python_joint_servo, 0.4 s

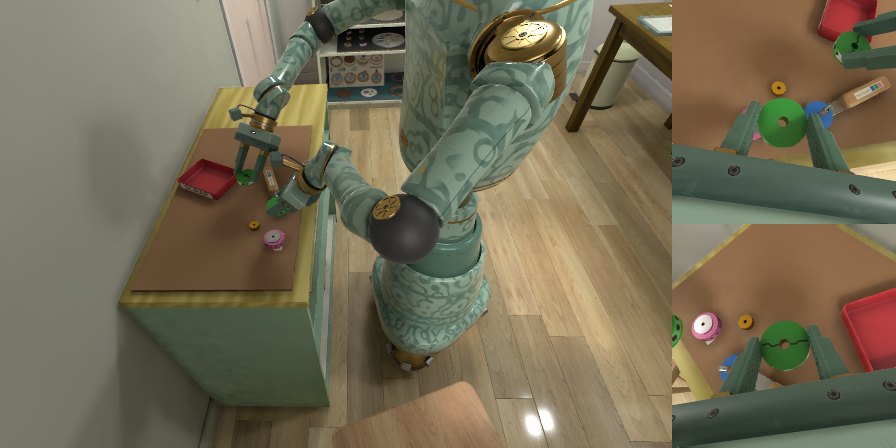R joints 66 32 -86 92 -142 42 12, 554 -39 104, 47 52 -71, 74 -67 0, 50. L joints 73 42 -103 118 33 -64 -87, 477 96 114, 63 -32 -71, -45 -89 0, 50. Torso joints 374. Base. Camera 397 739 728, -6 -67 -74, -99 15 -6
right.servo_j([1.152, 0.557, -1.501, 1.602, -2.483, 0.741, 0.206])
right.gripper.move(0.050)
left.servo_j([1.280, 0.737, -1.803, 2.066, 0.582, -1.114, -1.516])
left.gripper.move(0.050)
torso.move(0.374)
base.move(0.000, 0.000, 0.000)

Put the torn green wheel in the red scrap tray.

right.servo_j([1.164, 0.521, -1.442, 1.358, -2.512, 0.734, 0.304])
right.gripper.move(0.045)
left.servo_j([1.273, 0.732, -1.807, 2.056, 0.568, -1.096, -1.525])
left.gripper.move(0.045)
